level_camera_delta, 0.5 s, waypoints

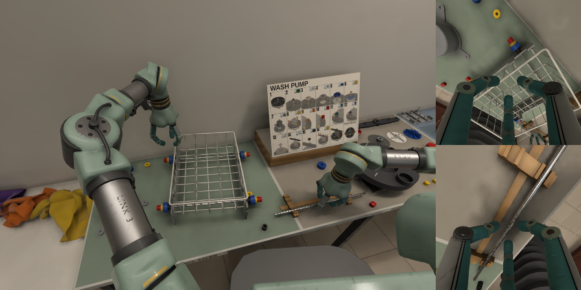R 378 677 400, 0 100 0, 22 0 -98, 36, tips 0 -26 146, 23 13 146, -23 13 146. L -186 501 556, 1 100 0, 9 0 100, 36, tips 0 26 147, 22 -13 146, -23 -13 146. Base. Camera 1571, -1 69 72, 100 2 0

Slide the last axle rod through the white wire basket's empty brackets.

R499512502500500500501t500500500i500500500m500500500 L500500500500500500501t500501500i500500500m500500500 B500500500
